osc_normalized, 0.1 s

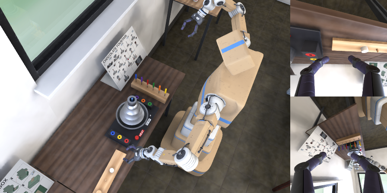R 400 -300 376, 32 55 -77, -86 50 0, 65, tips 0 -41 146, 0 40 147. L 365 600 83, 68 17 -71, -25 97 0, 50, tips 0 34 146, 0 -33 147. Base. Camera 103 993 1647, 20 -46 -87, -88 -48 5

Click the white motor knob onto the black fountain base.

[0.001, 0.002, 0.000, 0.000, 0.000, 0.000, -0.04, 0.000, 0.000, 0.000, 0.000, 0.000, 0.000, 0.009, 0.150, -0.015, 0.000, 0.000, 0.000, 0.20, 0.000, 0.000, 0.000, 0.000, 0.000, 0.000, 0.000, 0.000, 0.000]
